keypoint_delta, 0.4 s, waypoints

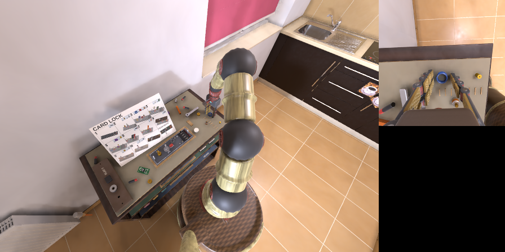R 162 869 666, 0 100 0, 67 0 -74, 47. Base. Camera 901, 0 84 54, 100 0 0

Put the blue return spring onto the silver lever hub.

R500500500517500481483500519 B500500500
